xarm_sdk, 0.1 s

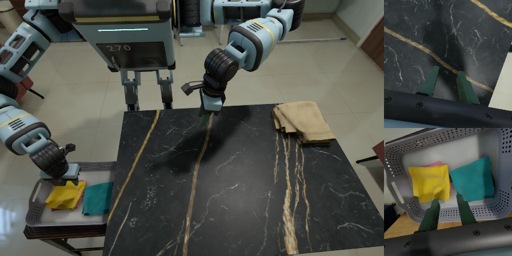R 554 -264 699, 1 -14 -99, 2 99 -14, 33. L 450 258 927, 8 -20 -98, -100 -1 -9, 36. Base. Camera 876 184 1471, -58 5 -81, 8 100 1
right.set_servo_cartesian([554.4, -263.9, 698.7, -171.9, 0.6, 178.9])
right.set_gripper_position(258)
left.set_servo_cartesian([450.0, 258.1, 926.9, -175.0, -11.8, -90.6])
left.set_gripper_position(281)
base.move(0.0, 0.0, 0.0)

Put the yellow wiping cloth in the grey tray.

right.set_servo_cartesian([554.0, -266.0, 705.7, -172.5, 0.4, 178.9])
left.set_servo_cartesian([450.2, 258.1, 926.8, -175.0, -11.8, -90.6])
